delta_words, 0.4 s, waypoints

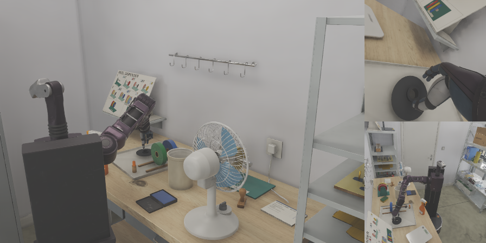R -222 721 1823, 0 100 0, 11 0 99, 56, tips 13 5 105, 20 73 105, 6 73 105, -8 34 56, -18 33 50. Base. Camera 783, 0 31 95, 100 1 0

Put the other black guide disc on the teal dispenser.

R right 1 near 2 tipaway 0t500500500i500500500m500500500r500500499l500500499
